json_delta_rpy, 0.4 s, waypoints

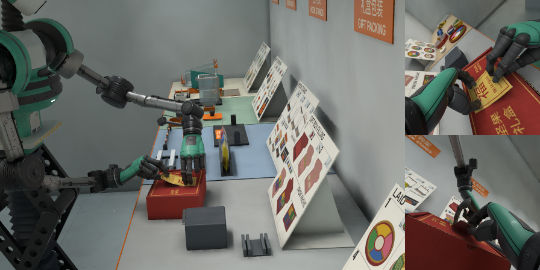R 404 53 100, 90 1 -43, 43 -8 90, 0, tips 15 42 124, 24 52 126, 6 54 124, -10 43 56, -22 42 51. L 482 52 90, 0 0 -100, 1 100 0, 35, tips 15 -21 124, 23 -72 125, 7 -71 125, -10 -40 66, -21 -39 60. Base. Camera 676 -1645 697, -8 96 -26, 100 7 -6

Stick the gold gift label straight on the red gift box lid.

{"right": {"position": {"x": -0.2, "y": 0.0, "z": 2.0}, "thumb": {"thumb_x": -0.1, "thumb_y": -1.9, "thumb_z": 0.3}, "index": {"index_x": 0.1, "index_y": 1.8, "index_z": 0.3}, "middle": {"middle_x": 0.1, "middle_y": 1.7, "middle_z": 0.3}, "ring": {"ring_x": -0.1, "ring_y": 0.3, "ring_z": -0.2}, "little": {"little_x": 0.6, "little_y": -0.9, "little_z": 0.7}}, "left": {"position": {"x": -0.3, "y": 1.2, "z": -3.2}, "rotation": {"roll": 0.2, "pitch": 0.2, "yaw": 0.1}, "grip": 0.38, "thumb": {"thumb_x": -0.1, "thumb_y": -0.1, "thumb_z": 1.0}, "index": {"index_x": 0.0, "index_y": 0.1, "index_z": 0.0}, "middle": {"middle_x": -0.5, "middle_y": -3.3, "middle_z": 0.9}, "little": {"little_x": 0.3, "little_y": 0.0, "little_z": 0.1}}}
